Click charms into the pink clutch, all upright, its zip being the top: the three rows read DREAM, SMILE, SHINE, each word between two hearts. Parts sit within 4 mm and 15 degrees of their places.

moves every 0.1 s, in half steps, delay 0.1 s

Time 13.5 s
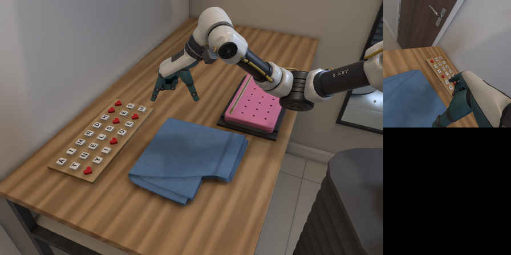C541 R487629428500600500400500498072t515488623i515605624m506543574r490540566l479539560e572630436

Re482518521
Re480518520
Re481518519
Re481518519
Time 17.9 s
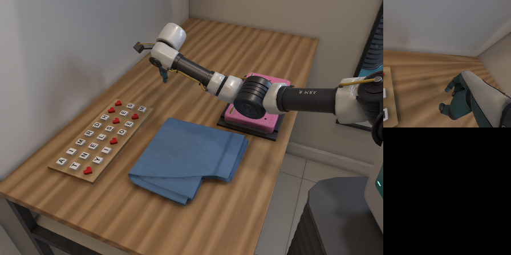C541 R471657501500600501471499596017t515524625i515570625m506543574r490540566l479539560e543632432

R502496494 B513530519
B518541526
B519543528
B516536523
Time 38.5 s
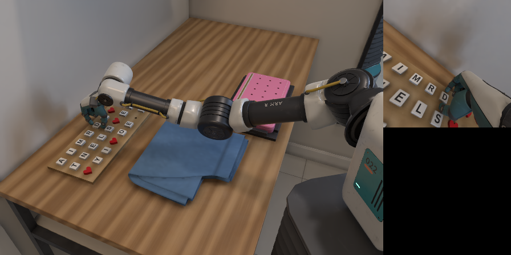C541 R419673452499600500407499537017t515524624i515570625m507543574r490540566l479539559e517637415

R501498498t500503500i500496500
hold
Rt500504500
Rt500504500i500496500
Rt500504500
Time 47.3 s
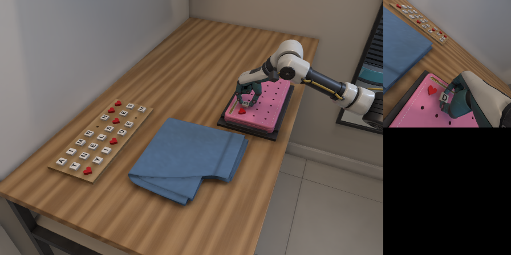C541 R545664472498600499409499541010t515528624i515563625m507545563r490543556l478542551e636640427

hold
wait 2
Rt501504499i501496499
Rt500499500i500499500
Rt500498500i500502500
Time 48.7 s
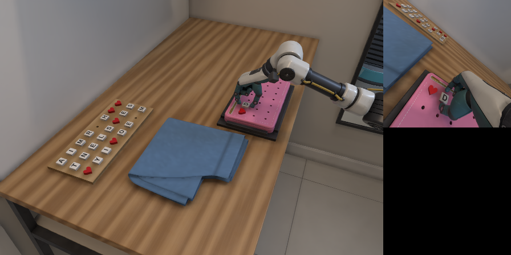C541 R545664472498600499409499541019t515524624i515570626m506544572r490540564l479539558e636640427

R524474491504500498500m500500502r500500502
R534486488
R534498488l501500501
R524502491m500499501
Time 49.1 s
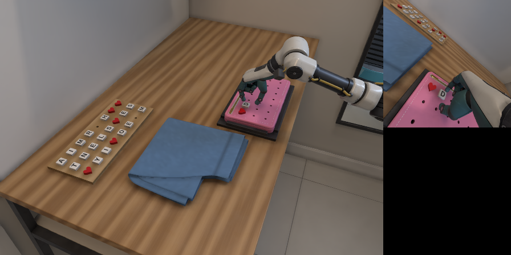C541 R549661471499600501409499541018t515524624i515570626m506544573r490540566l478539559e642637430

hold
hold
hold
hold
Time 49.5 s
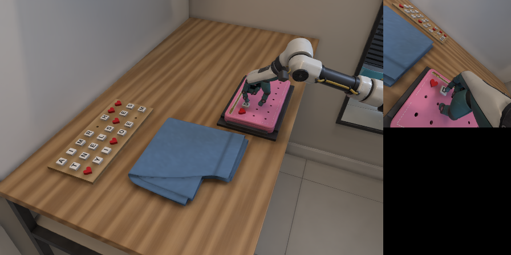C541 R551662470499600500409499541018t515524624i515570626m506543574r490540566l479539560e647634432

R502512497
R504526498
R502534497
R504538498
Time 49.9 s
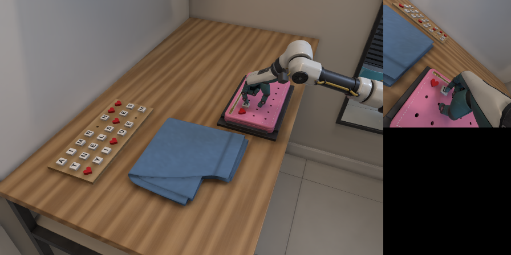C541 R551663470497600501409497541017t515524624i515569625m506543574r490540566l479539560e647635432

R504540498
hold
hold
R505502496i500502501
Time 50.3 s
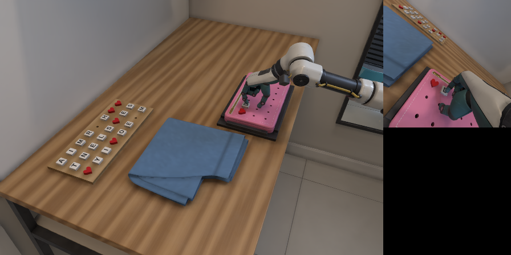C541 R551664470495600503409494541017t515524624i515568625m506543574r490540566l479539560e648636431

R504470498
R492454501498504493500i500501501
R476448502500510497500
R460462503500518497500i500499500
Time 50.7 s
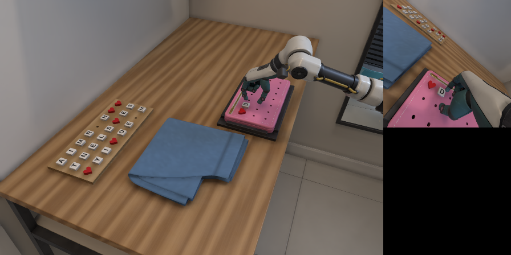C541 R550659471498600500410498543018t515524624i515571626m506543574r490540566l479539560e646634432

R446474510501526498500
R432486515500530500500
R425494517500534500500
R431496516501532498500
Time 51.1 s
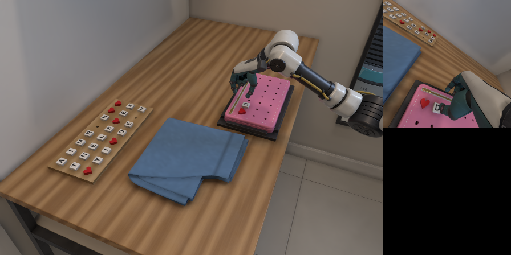C541 R539655473499600500418499558018t515524624i515570626m506543574r490540566l479539560e624640423

R438496514503530500500
R453496510503524500500
R465496507503516500500
R482496504503510500500
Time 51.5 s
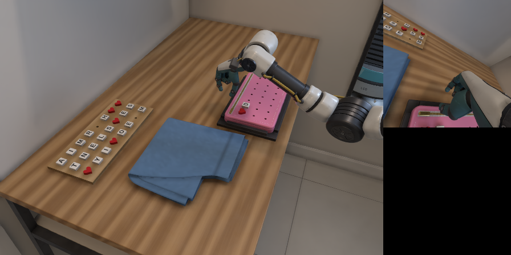C541 R527655476500600500430500572018t515524624i515570626m506543574r490540566l479539560e604636413

hold
hold
R503496500502500501500
hold
R502496497
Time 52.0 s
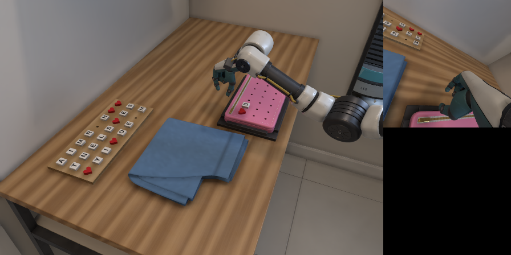C541 R525655477500600501432499574018t515524624i515570626m506543574r490540566l479539560e601633411

hold
hold
B502499502
B507494509
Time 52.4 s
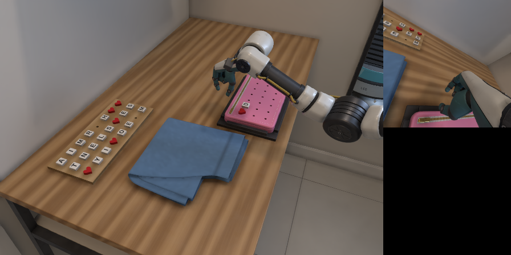C541 R525655477500600501432499574018t515524624i515570626m506543574r490540566l479539560e601634411

B515488519
B524482529
B531477537
B537473543
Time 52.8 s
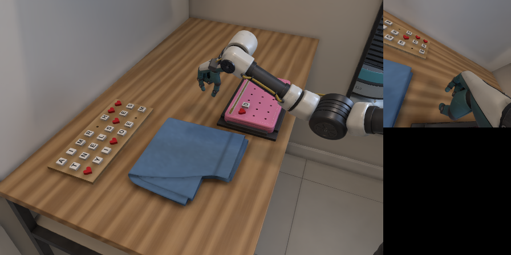C541 R509655474499600501428499569018t515524624i515570626m506543574r490540566l479539560e590633413

B541470549
B544468553
B546467555
B547467556
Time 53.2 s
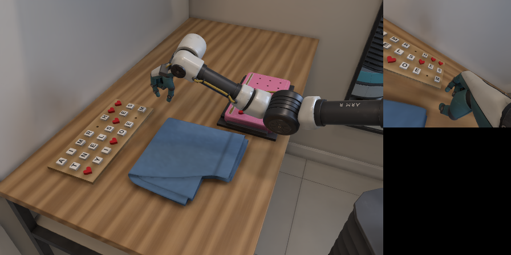C541 R469655466499600501418499557018t515524624i515570626m506543574r490540566l479539560e561633417

B544469553
B540471549
B536474543
B529478536
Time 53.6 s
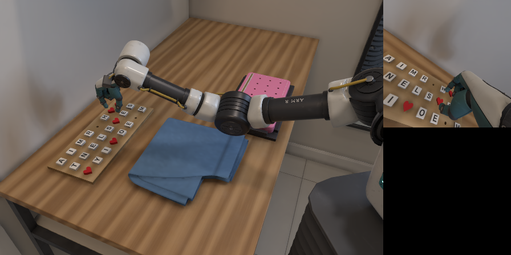C541 R430655450500600501410499544018t515524624i515570626m506543574r490540566l479539560e529634416

B522483528
B514489518
B507495507
hold
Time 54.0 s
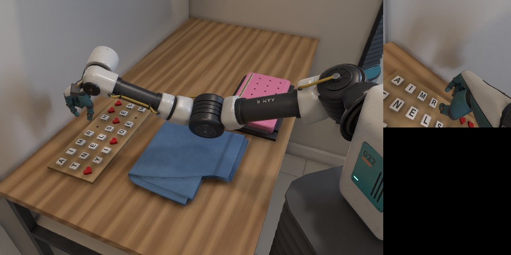C541 R413655441500600501407499538018t515524624i515570626m506543574r490540566l479539560e511634414

hold
hold
hold
hold
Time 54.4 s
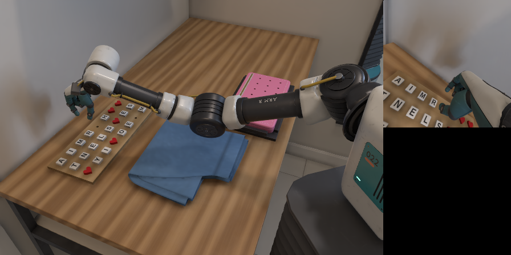C541 R414655441499600501407499538018t515524624i515570626m506543574r490540566l479539560e511634414

hold
hold
hold
hold
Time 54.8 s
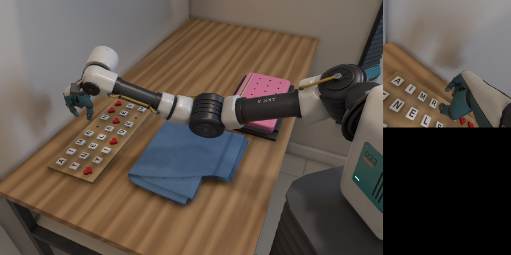C541 R414655441499600501407499538018t515524624i515570626m506543574r490540566l479539560e511634414

hold
R503516500
R506534499
R507548500
R504546501
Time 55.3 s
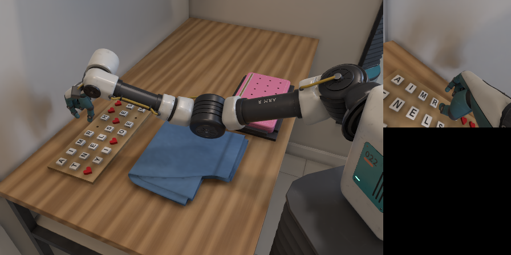C541 R414659441500600501407499538018t515524624i515570626m506543574r490540566l479539560e511635414

R504548501
R504546498
R504538498
R504526498
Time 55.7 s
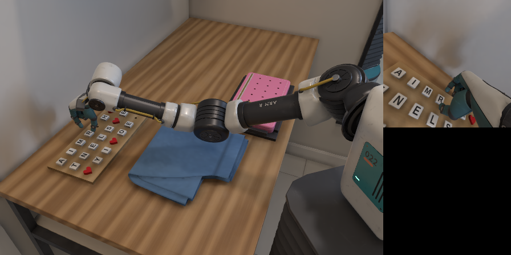C541 R414669442500600501407499538018t515524624i515570626m506543574r490540566l479539560e514639414

R504516498
R504508498
hold
hold
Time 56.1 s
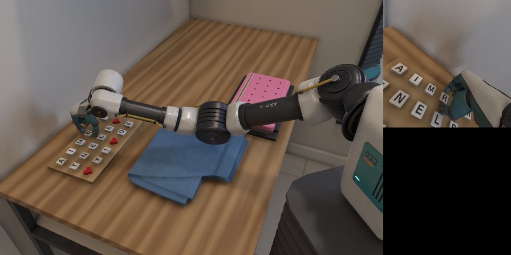C541 R414673442499600501407499538018t515524624i515570626m506543574r490540566l479539560e515640414

R503498500t500504500i500494500
hold
Rt500505500i500493500
R504498498t500504500i500492499
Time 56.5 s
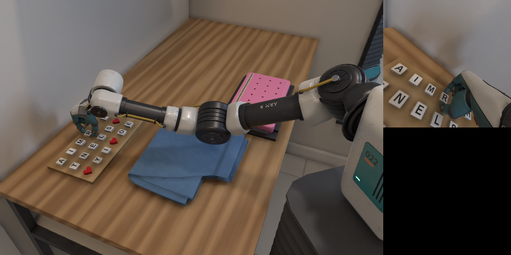C541 R414673442499600501407499538013t515527624i515567626m506543574r490540566l479539560e514640414

Rt500499500i501492499
Rt500501500i500496500
Rt501505499i501494499m500500499r500500499l500500499
R504496498t501511497i501491497m500500497r500500497l500500497
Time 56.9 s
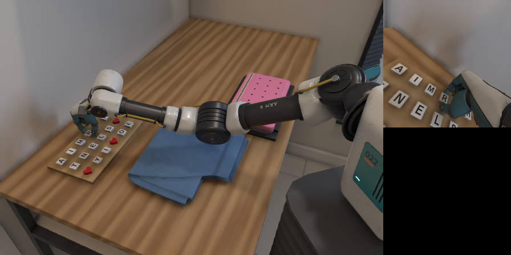C541 R414673442499600501407499538011t515527625i515563626m506543574r490540566l479539560e514640414

R504488498l501500497
R504478498t501511498i502490497m500500497r500500497
R503462500m500500497r500500497l501501497
R506452499m500500497
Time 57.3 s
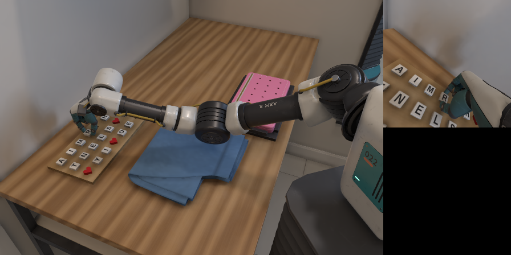C541 R414671442499600501407499538010t515528624i515562626m506543571r490540563l479539557e514640414

R513436502500496500500m500500497r500500497l500500498
R522428507500488500500m500500497r500501497l500500498
R537434514499480502500
R549452518500476500500i501489497m500500497r500501497l500501498
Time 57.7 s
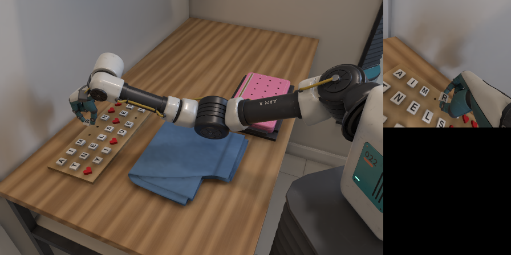C541 R417659443499600501406499533010t515528625i516563626m507544567r490541559l479540554e514638417

R558474523500470500500
R561488522500466500500
R561496522498466499500m500501498r500501499l500501499
R556496519498470499500
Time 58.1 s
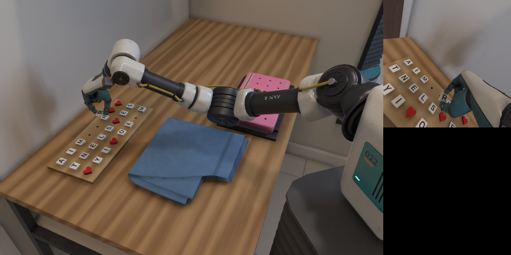C541 R427655447499600501401498513010t515528625i515562626m507544565r490541557l478541552e523639432

R544496515498476499500
R533496509500484500500r500501499
R519496504499490502500
hold
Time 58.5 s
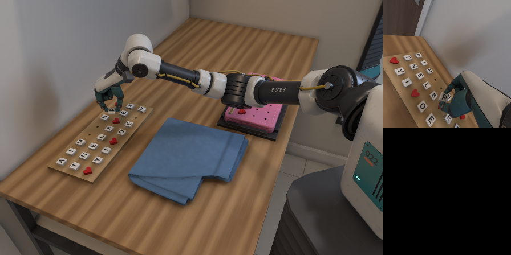C541 R435655450499600500400499498010t515528625i515562626m507545563r490543556l478542551e535635447

hold
hold
hold
B494504493
B485510482
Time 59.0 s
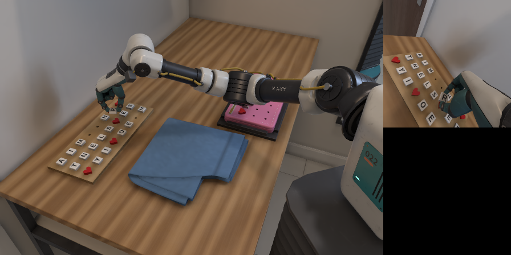C541 R435655450499600500400499497010t515528625i515562626m507545563r490543556l478542551e537635448

B474518469
B464525458
B456531448
B452535442
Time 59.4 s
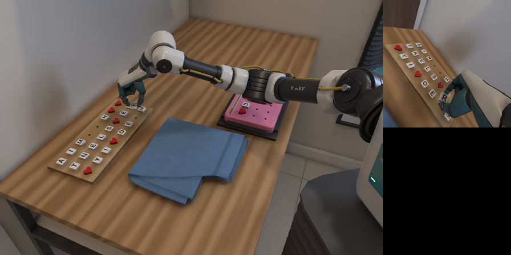C541 R461655462499600500400499508010t515528625i515562626m507545563r490543556l478542551e567634450

B449537438
B448537437
B450536438
B455534444
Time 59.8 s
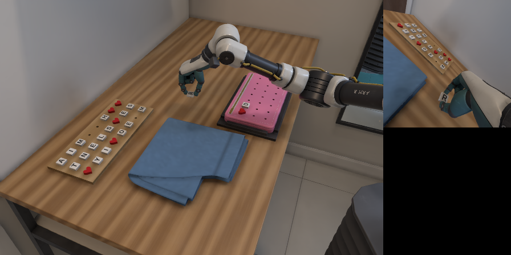C541 R503655475498600500403498523010t515528625i515562626m507545563r490543556l478542551e600635446

B461529451
B468523461
B478515473
B488508486
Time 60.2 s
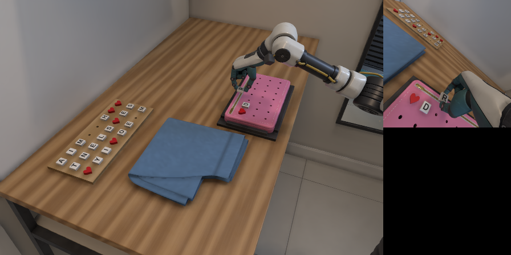C541 R547654480498600501408498539010t515528625i515562626m507545563r490543556l478542551e638635437

hold
hold
hold
R504492495501500498500
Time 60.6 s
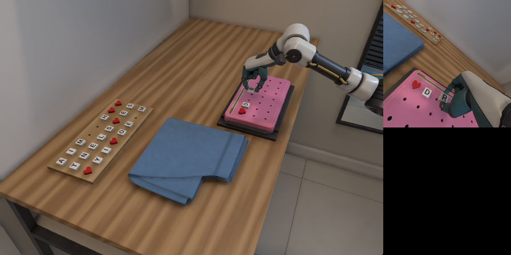C541 R549656481499600500408499540010t515528625i515562626m507545563r490543556l478542551e640635436

hold
hold
R501496498
hold
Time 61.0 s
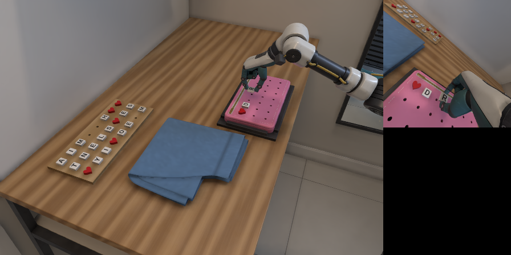C541 R550655481499600501408499540010t515528625i515562626m507545563r490543556l478542551e639635436

hold
hold
R502498497
R500518497500500497500
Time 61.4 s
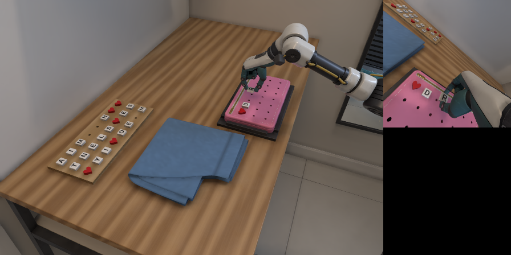C541 R550655481499600501408499540010t515528625i515562626m507545563r490543556l478542551e639635436

R497538498
R497538498500500497500
R500522497
R501506498
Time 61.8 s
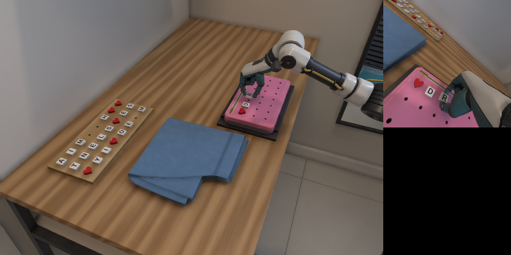C541 R549662481501600500408501540010t515528625i515562626m507545563r490543556l478542551e638638434

hold
hold
R502496497
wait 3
R501498498
R501500498
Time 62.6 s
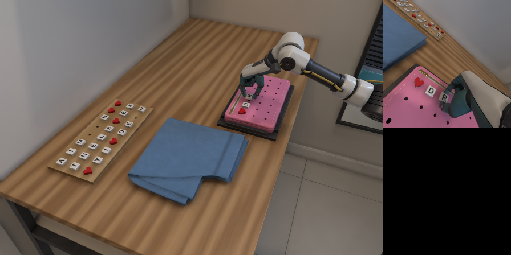C541 R549663481501600500408501540010t515528625i515562626m507545563r490543556l478542551e638638434

R501504498
R502506497
R502506497
R502504497
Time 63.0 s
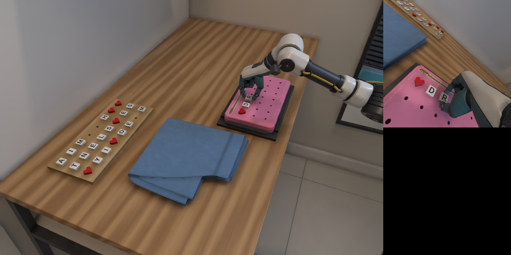C541 R549664481501600500408501540010t515528625i515562626m507545563r490543556l478542551e638639434

hold
Ri501490497
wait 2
Rt501505499i501495499
Rt499500500i500499500
Rt500498500i500502500
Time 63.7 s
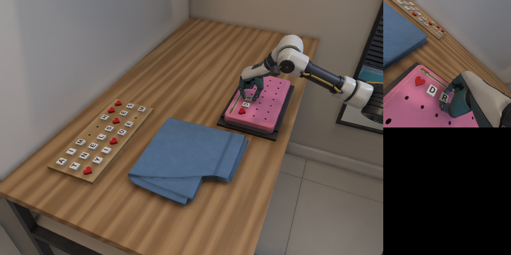C541 R549665481501600500408501540011t515528625i515563626m507545563r490543556l478542551e638639433

Rt500496500i500504500
Rt501494499i500508499m500500502r500499502l500499501
Rt500496499m500499505r500497503l500500503
Rt500499500i500503500m500500506r500498506l500499503
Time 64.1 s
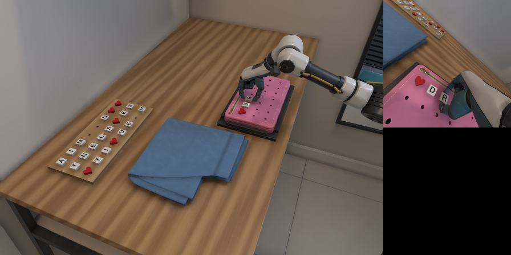C541 R549665481501600500408501540019t515523624i515569626m507545564r490542557l478541552e638639433

Rm500500506r500499504l501498506
R501490498i500499500m500500506r500500503
R501476498t500501500m500499504r500500502l500500503
R511470495m500500503r500500502l500500502
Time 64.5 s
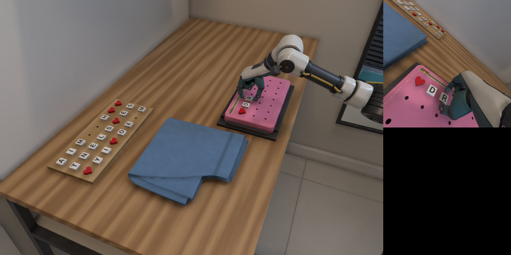C541 R549664481501600500408501540019t515523625i515570626m507544572r490540562l479539558e638639433

R526474492500502503500r500500502
R535486489502502504500r500500502
R535496489500500503500r500500502
R524502488
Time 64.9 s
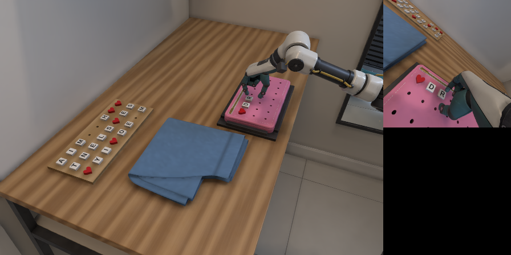C541 R553661480500600501409499541019t515523625i515570625m507544574r490540565l478539559e645635437

hold
R504498495
hold
hold
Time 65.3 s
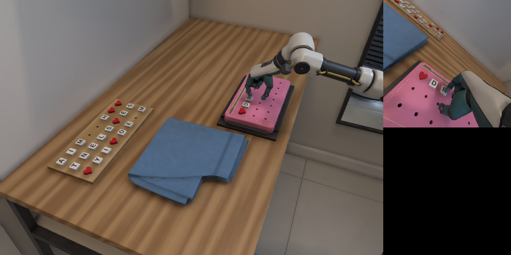C541 R555662479500600501409499540019t515523625i515570625m507544574r490540566l478539559e651631440

R502512497
R502526497
R501532498
R504536498
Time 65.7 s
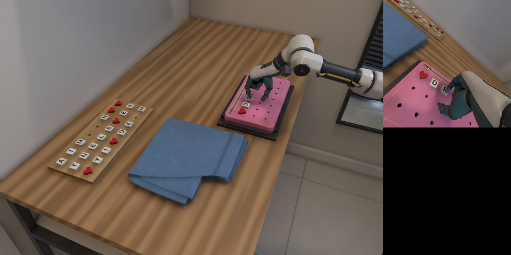C541 R555663479498600501408498540018t515523625i515569625m507544574r490540566l478539559e651632439

R504538498
hold
Ri500503502
hold
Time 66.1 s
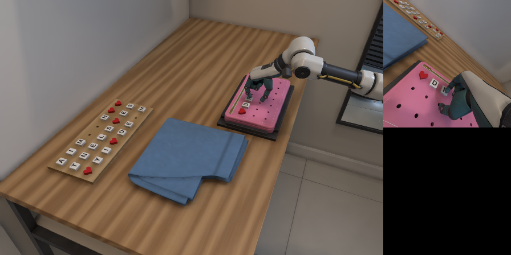C541 R555664479496600502409495540017t515523625i515567624m507544574r490540566l478539559e652633439

hold
R505500496i500505503
R504470498i500506503
R487456501498504493500
R466450502501510498500i500500499
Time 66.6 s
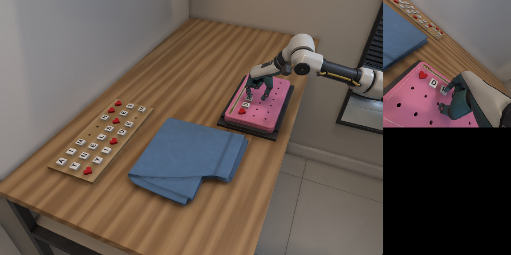C541 R555661480499600501409498541020t515523625i515572627m507544574r490540566l478539559e651631439

R443464500500516500500i500498499
R425474504500520500500i500498499
R415486507500522500500
R415492507501522498500i500499499
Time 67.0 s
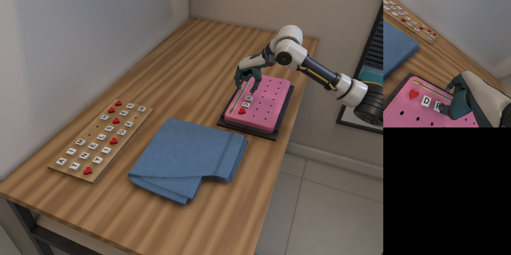C541 R541655481499600500415499552019t515523625i515571626m507544574r490540566l478539559e624639429

R431496506501518498500
R449496505503514500500
R475496504
hold
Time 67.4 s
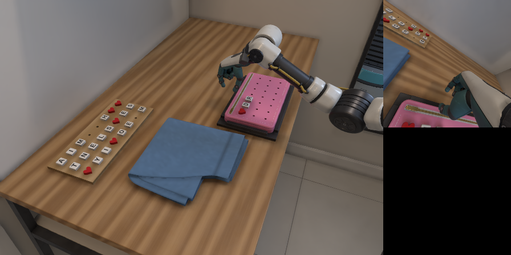C541 R530655483499600500420500560018t515523625i515570625m507544574r490540566l478539559e609635422

hold
hold
hold
B504499504
B512498510
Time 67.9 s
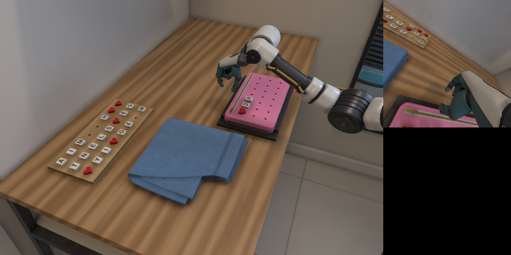C541 R529655483499600501420499560018t515523625i515570625m507544574r490540566l478539559e608635421

B521496517
B529494523
B535493528
B541493533
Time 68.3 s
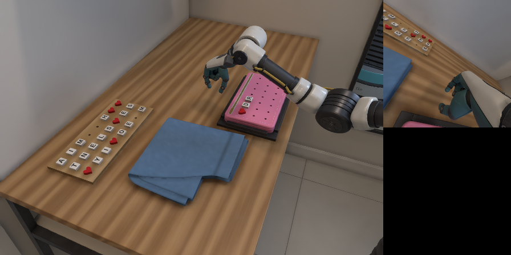C541 R515655479499600501418499557018t515523625i515570625m507544574r490540566l478539559e595635421

B543493535
B544493536
B543493536
B541493534
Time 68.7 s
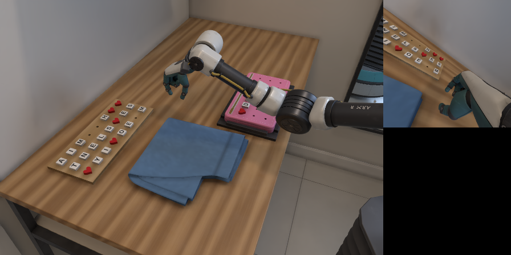C541 R476655468499600501411499547018t515523625i515570625m507544574r490540566l478539559e560635418

B537493530
B531494526
B523496519
B515497512
